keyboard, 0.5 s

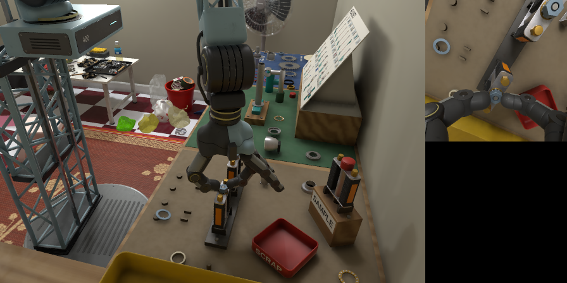R 27 474 549, 0 100 0, 98 0 20, 13, tips 0 -20 157, 30 119 162, 0 17 159, -30 119 162. Base. Camera 1359, 0 54 84, 100 0 0

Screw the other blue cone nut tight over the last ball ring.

> a1 s1 e51 x13 thumb 0 2 0 index 0 -2 2 middle 0 -1 0 ring 0 -8 5
